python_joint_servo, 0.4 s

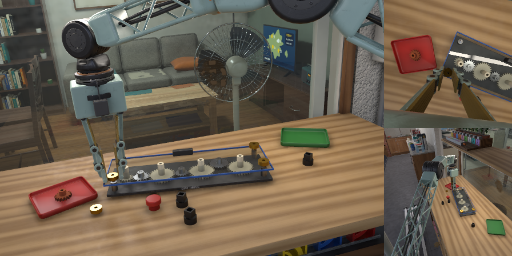R joints -54 56 49 0 75 51, 635 833 71, 0 0 -100, 6 -100 0, 26. Torso joints 13. Base. Camera -226 816 495, 91 -22 -36, -26 -96 -7
arm.servo_j([-0.943, 0.979, 0.853, -0.001, 1.312, 0.887])
arm.gripper.move(0.026)
torso.move(0.013)
base.move(0.000, 0.000, 0.000)

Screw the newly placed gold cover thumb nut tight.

arm.servo_j([-0.943, 0.979, 0.853, -0.002, 1.312, 1.057])
arm.gripper.move(0.000)
